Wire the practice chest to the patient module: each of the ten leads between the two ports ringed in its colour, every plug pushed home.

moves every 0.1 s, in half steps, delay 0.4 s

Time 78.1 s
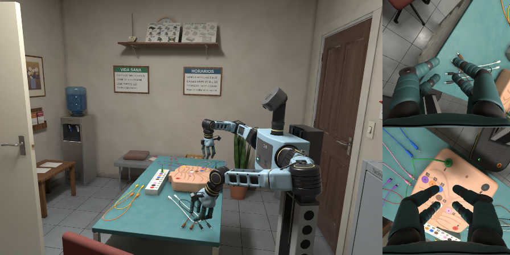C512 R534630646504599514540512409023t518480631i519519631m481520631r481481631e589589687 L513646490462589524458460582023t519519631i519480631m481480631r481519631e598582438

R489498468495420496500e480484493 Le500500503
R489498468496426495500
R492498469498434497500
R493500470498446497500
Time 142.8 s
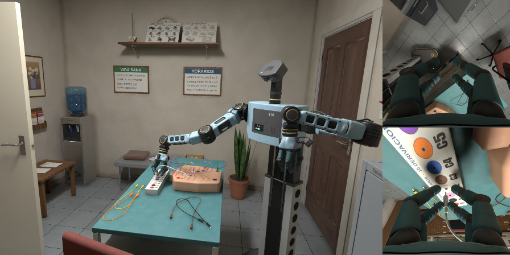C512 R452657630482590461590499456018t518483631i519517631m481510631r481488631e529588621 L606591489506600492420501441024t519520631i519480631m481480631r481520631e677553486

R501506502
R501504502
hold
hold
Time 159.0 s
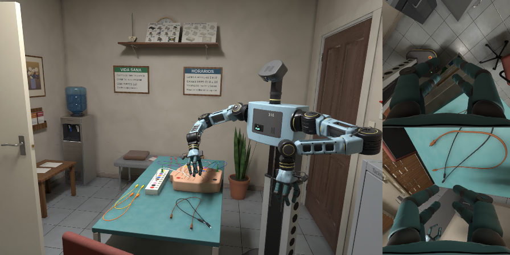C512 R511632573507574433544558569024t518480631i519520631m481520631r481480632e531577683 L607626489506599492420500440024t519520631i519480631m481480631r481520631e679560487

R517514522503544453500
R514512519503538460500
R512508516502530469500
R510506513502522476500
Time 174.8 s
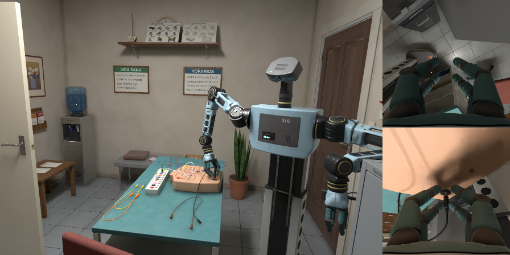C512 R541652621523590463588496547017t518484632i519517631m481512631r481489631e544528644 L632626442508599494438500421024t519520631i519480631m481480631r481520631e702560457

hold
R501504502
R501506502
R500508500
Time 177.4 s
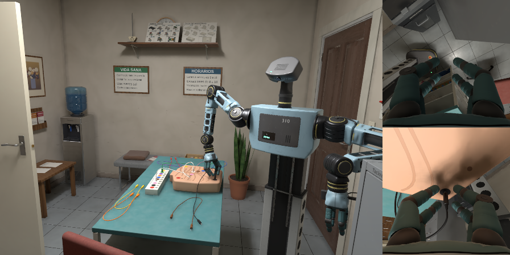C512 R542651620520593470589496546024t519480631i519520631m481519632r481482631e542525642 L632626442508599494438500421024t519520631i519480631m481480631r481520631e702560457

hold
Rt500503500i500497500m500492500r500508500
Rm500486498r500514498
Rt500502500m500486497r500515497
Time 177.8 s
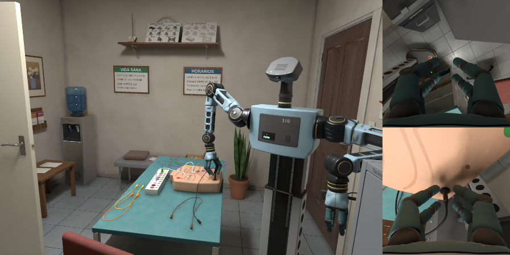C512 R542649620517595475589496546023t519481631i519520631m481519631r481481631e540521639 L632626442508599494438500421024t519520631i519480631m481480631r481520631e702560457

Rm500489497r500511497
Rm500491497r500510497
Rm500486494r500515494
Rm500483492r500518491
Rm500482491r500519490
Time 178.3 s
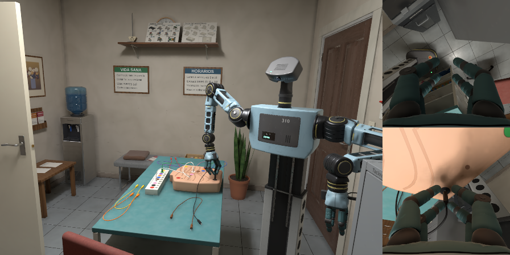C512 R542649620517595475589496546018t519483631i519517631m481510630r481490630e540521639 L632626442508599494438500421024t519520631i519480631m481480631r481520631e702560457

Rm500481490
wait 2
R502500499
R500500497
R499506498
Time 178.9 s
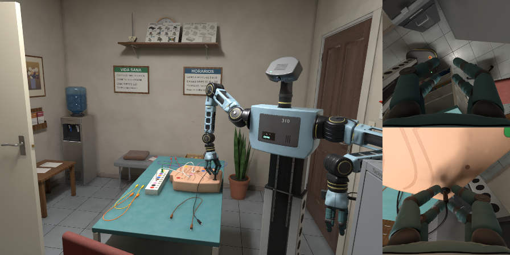C512 R542649620517595475589496546017t519483631i519517631m481509630r481492630e540521639 L632626442508599494438500421024t519520631i519480631m481480631r481520631e702560457

R498512501
R498518501
R500522503
R497526502
R497528502m500489496r500508497
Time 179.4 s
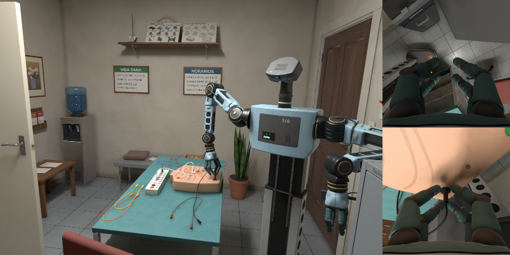C512 R542649620517595475589496546017t519483631i519517631m481509630r481492630e540521639 L632626442508599494438500421024t519520631i519480631m481480631r481520631e702560457

Rm500484493r500512495
Rr500515494
Rm500483492
hold
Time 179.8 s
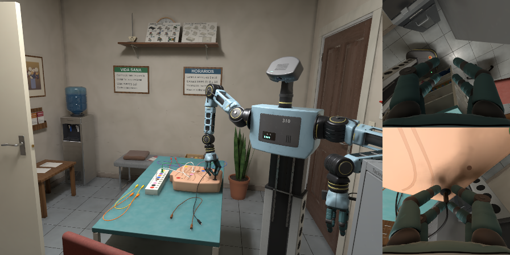C512 R542651620517595475589496546017t519483631i519517631m481509630r481493629e539523640 L632626442508599494438500421024t519520631i519480631m481480631r481520631e702560457

hold
R501518502
R500520503
hold
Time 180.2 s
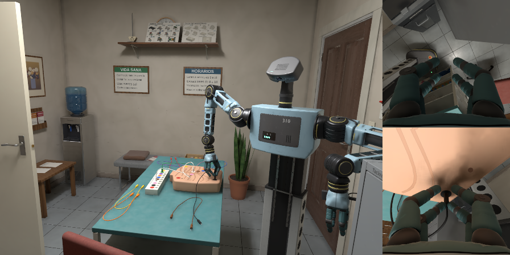C512 R541652620517595474589496546017t519483631i519517631m481509630r481493629e539524640 L632627442508599494438500421024t519520631i519480631m481480631r481520631e702560457

hold
hold
Rt500497500i500503500m500511502r500486503
Rm500513502r500484503
Rm500515502r500482503
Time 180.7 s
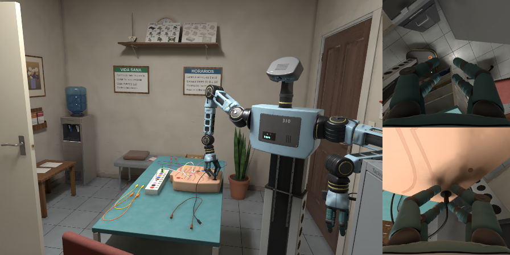C512 R541652620518595474589496546017t519483631i519517631m481509629r481493629e539524640 L632627441508599494438500421024t519520631i519480631m481480631r481520631e702560457

hold
Rm500502500r500498500e504504505
R501504502m500498500r500503500e515506514
Re527508520
Rt500498501m500497500e535510524
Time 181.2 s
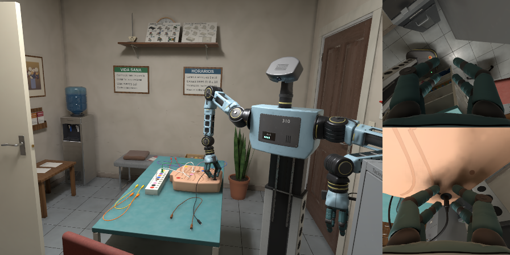C512 R541654620517595474589496546021t518481631i519519631m481519631r481481631e538526640 L632626442508599494438500421024t519520631i519480631m481480631r481520631e702560457

R500502503e541510525
R498488507t501497501e547498520
R495470514e550480510
R492442519500506497500t500499500e568460504
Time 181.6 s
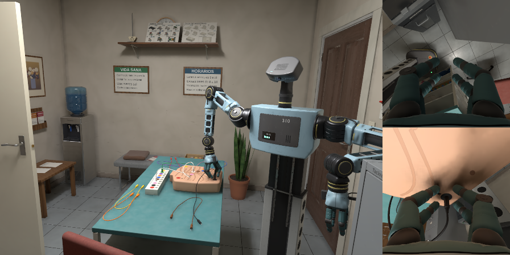C512 R541654620517595475589497546022t518481631i519520631m481521631r481479631e540526642 L632626442508599494438500421024t519520631i519480631m481480631r481520631e702560457

R488422517501516494500t500501500e579450499
R470426487499536486500e546460491
R453446450499556478500
R443468423497570472500
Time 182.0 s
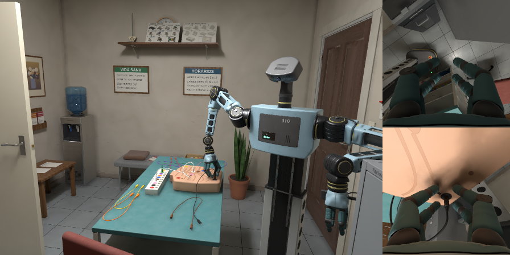C512 R541653621517595475589496546024t519480631i519520631m481520631r481480631e548526645 L632626442508599494438500421024t519520631i519480631m481480631r481520631e702560457

R438482414499576468500
R444488412499578466500
R453488413500578463500
R463488413500578463500
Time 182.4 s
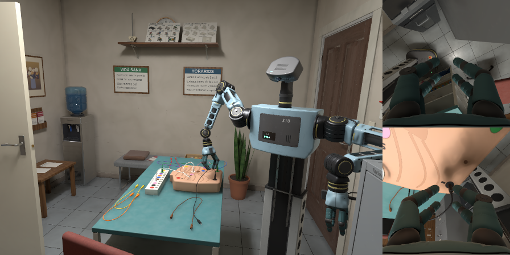C512 R537641621518595473594492533023t519480631i519520631m481520631r481480631e556519644 L632626442508599494438500421024t519520631i519480631m481480631r481520631e702560457

R469490411500576460500
R473490410502574459500
R479492408502572456500e455522486
R483492408504572455500e458520484
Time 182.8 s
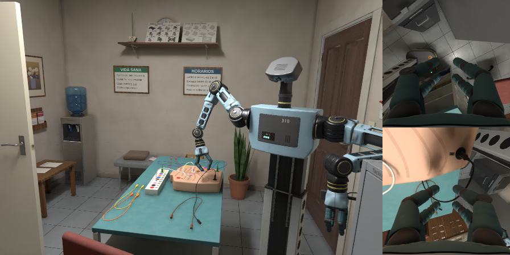C512 R527637606522591464596473489023t519480631i519520631m481520631r481480631e545519640 L632626442508599494438500421024t519520631i519480631m481480631r481520631e702560457

R489492406503570453500
R494492405504570452500
R498492404505568449500
R500496403505566446500
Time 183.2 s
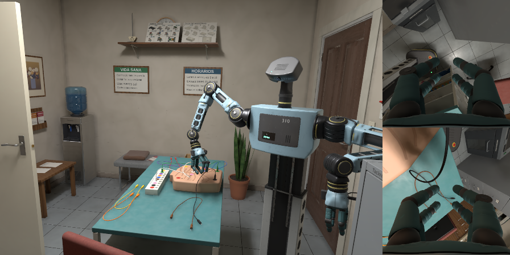C512 R521635588526585454567450445023t519480631i519520631m481520631r481480631e536522637 L632626442508599494438500421024t519520631i519480631m481480631r481520631e702560457

R500500403505564446500
R497508402505562444500
R495516404507562442500
R493530408509560441500
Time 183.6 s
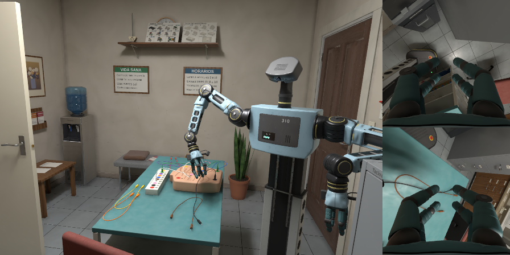C512 R519634571528579445521439424023t519480631i519520631m481520631r481480631e528525633 L632626442508599494438500421024t519520631i519480631m481480631r481520631e702560457

R493544413507560440500
R491564422509556438500
R490580433509554438500
R489590446509550441500
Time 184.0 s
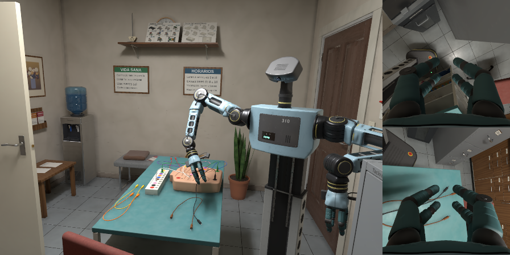C512 R518634555531572438477442422023t519480631i519520631m481520631r481480631e519533628 L632626442508599494438500421024t519520631i519480631m481480631r481520631e702560457

R491592454509546446500
R494586462508536454500
R499578468508528464500e515598474
R503564478504518479500e511568474
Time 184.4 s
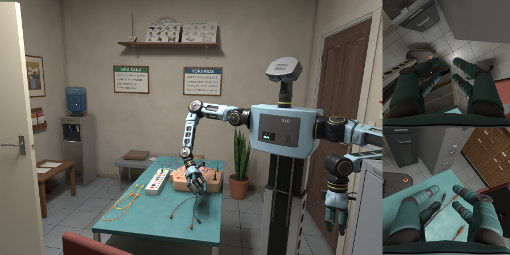C512 R517643539533563430433464435023t519480631i519520631m481520631r481480631e513553625 L632626442508599494438500421024t519520631i519480631m481480631r481520631e702560457

R505548486
R505528494
R503512498500500500500
hold
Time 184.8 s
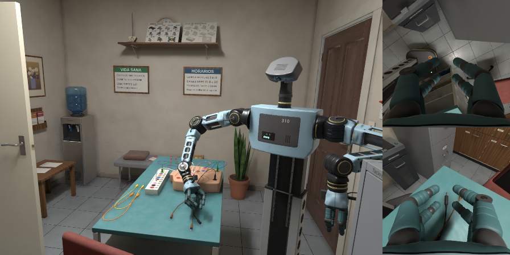C512 R515658531534556424411493454023t519480631i519520631m481520631r481480631e516576623 L632626442508599494438500421024t519520631i519480631m481480631r481520631e702560457

hold
hold
R503490498494500499500
R504486492489498496500
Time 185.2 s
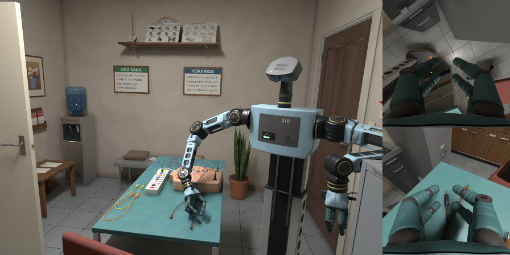C512 R515666528534555423409500460023t519480631i519520631m481520631r481480631e517582621 L632626442508599494438500421024t519520631i519480631m481480631r481520631e702560457

R506498491484496492500
R504516489481496492500
R504530492485498494500
R505532494490500497500
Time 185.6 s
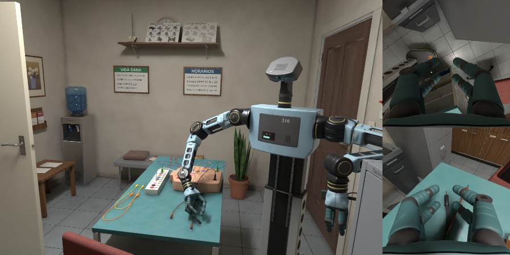C512 R516666528534553423409500459023t519480631i519520631m481520631r481480631e517582621 L632626442508599494438500421024t519520631i519480631m481480631r481520631e702560457

R504528495496500498500
R503520498
hold
R501504502
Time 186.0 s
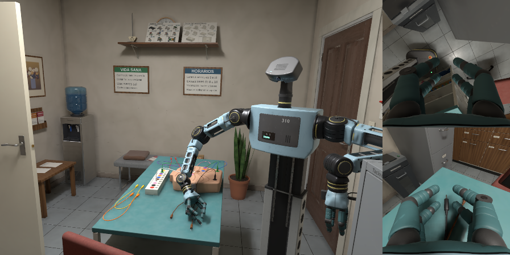C512 R516668526538544419410500457023t519480631i519520631m481520631r481480631e520589618 L632626442508599494438500421024t519520631i519480631m481480631r481520631e702560457

hold
hold
R501502502t500506500i500494500m500495500r500506500
R501500502
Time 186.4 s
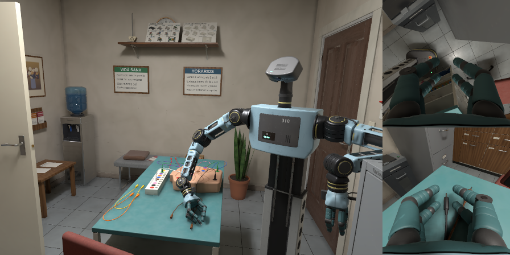C512 R517671525539542418410500457023t519480631i519520631m481520631r481480631e521593616 L632626442508599494438500421024t519520631i519480631m481480631r481520631e702560457

Rt500506500i500494500m500495500
Rt500506500i500494500m500495500r500507500
Rt500506500i500494500m500495500r500507500
Rt500506500i500494500m500495500r500507499
Rt500506500i500494500m500495500r500507499
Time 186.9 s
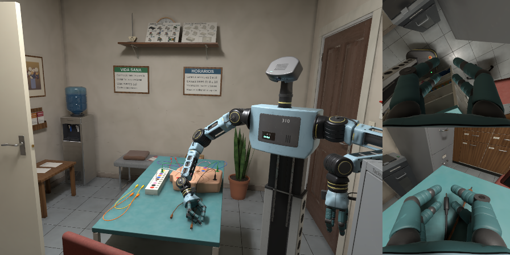C512 R517671525539542418410500457016t519484631i519516631m481517631r481482632e521593616 L632626442508599494438500421024t519520631i519480631m481480631r481520631e702560457

Rt500503500m500499500r500503499
Rt500508495i500487493m500486493r500516492
Rt500497498i500498497m500492497r500508497
Rt500489500i500510500m500485493r500517492
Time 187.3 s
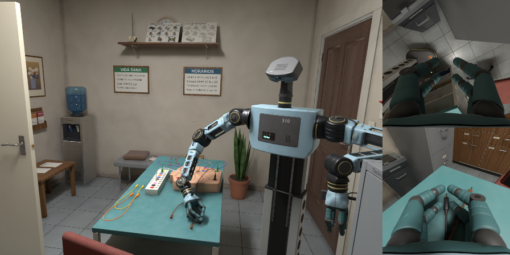C512 R517671525539542418410500457001t519492631i519509631m481512632r481487632e521593616 L632626442508599494438500421024t519520631i519480631m481480631r481520631e702560457

Rr500519491
hold
hold
hold
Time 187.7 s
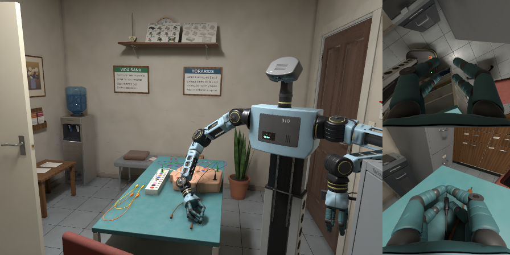C512 R517671525539542418410500457000t519492630i519506630m481511631r481489632e521593616 L632626442508599494438500421024t519520631i519480631m481480631r481520631e702560457

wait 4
R501482502501500502500
R498460497501500504500
R486438481503500510500
R472424466506498518500
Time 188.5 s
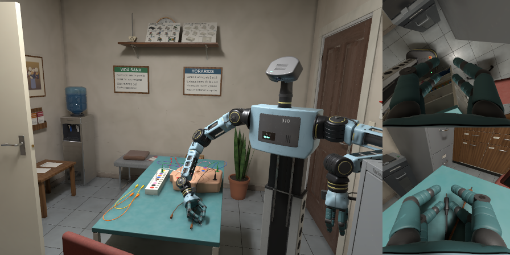C512 R517671525539542418410500457017t519483631i519517632m481511631r481489631e521593616 L632626442508599494438500421024t519520631i519480631m481480631r481520631e702560457

R458402467510498527500
R451382484512496533500
R454364512517496540500
R461360534518494541500
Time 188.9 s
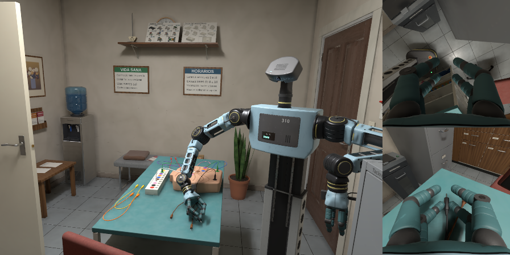C512 R516666524537544419410498457017t519483631i519517632m481512631r481490631e519588618 L632626442508599494438500421024t519520631i519480631m481480631r481520631e702560457

R470378547519494538500
R476402548517494532500e510370517 Le499498498
R478420544514492529500e512372499
R471426554518488531500e520358487
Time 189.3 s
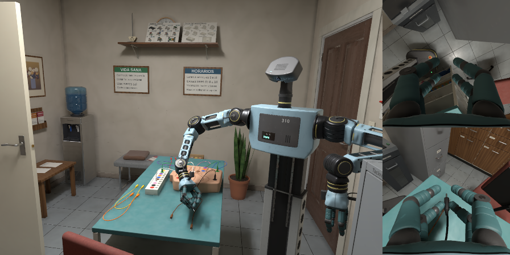C512 R507647521529557423412485455017t519483631i519517632m481512631r481490631e513570621 L632626442508599494438501421024t519520631i519480631m481480631r481520631e702560457

R457426577524486539500e540346480
R442436603531484544500e556352478
R432456620533484548500e557382480
R426478628536482545500e548418484
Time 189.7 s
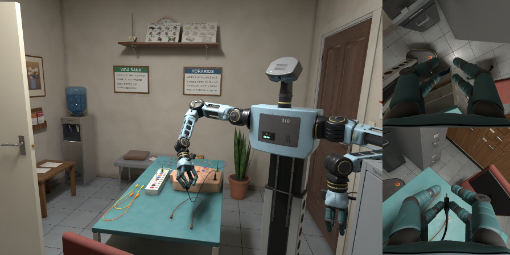C512 R502628529517571431418471450017t519483631i519517632m481512631r481490631e514545626 L632626442508599494438500421024t519520631i519480631m481480631r481520631e702560457

R421494631538480544500
R418504634541480542500
R418508634541480539500
R419512633543480538500
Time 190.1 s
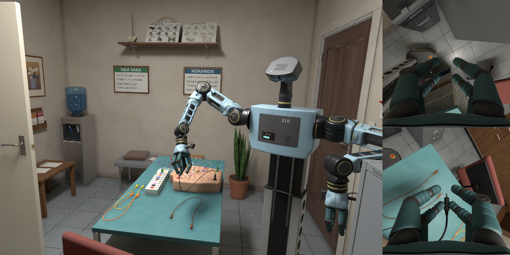C512 R492617545503584445433461437017t519483631i519517632m481512631r481490631e523519623 L632626442508599494438500421024t519520631i519480631m481480631r481520631e702560457

R421516631543480535500
R422530630543482531500
R426550625542484529500
R434578612541484525500
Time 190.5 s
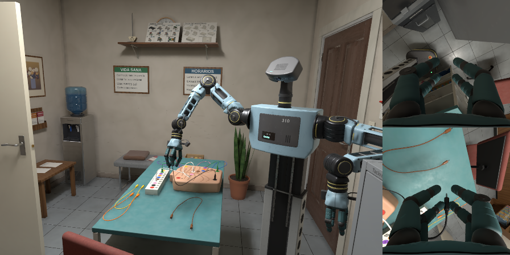C512 R478617569485592465451462421017t519483631i519517632m481512631r481490631e528511620 L632626442508599494438500421024t519520631i519480631m481480631r481520631e702560457

R445604593538484521500
R458618571536486518500
R472622553531490514500
R485612536524492512500
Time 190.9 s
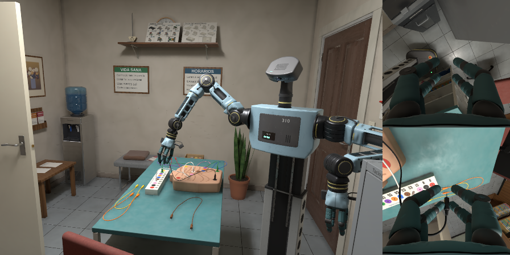C512 R463622591469594486468476409017t519483631i519517632m481512631r481490631e525510615 L632626442508599494438500421024t519520631i519480631m481480631r481520631e702560457

R496598525516496508500e453596427
R500576517509498506500e471578464
R502556513e483556490
R502534509e492532499
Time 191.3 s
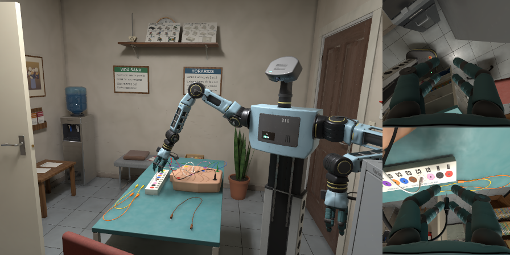C512 R454641605460591503478493403017t519483631i519517632m481512631r481490631e510522597 L632626442508599494438500421024t519520631i519480631m481480631r481520631e702560457

Re496518501
R501504502
hold
hold
